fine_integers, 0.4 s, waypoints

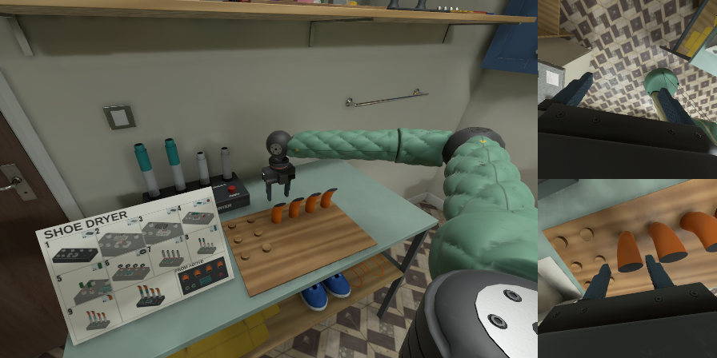R 677 -484 145, 0 0 -100, -24 -97 0, 59. L 527 693 539, 0 0 -100, 0 -100 0, 110. Base. Head -35 33. Camera 131 -51 667, 68 -49 -54, -58 -81 0
67700,-48402,14527,31182,-3800,-42,5925,52708,69259,53940,31397,6,-41,11000,0,0,0,-6188,5696

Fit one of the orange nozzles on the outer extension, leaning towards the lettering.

67669,-48510,14857,31226,-3297,-64,5925,52716,69258,53935,31399,8,-44,11000,6,0,4,-6177,5697
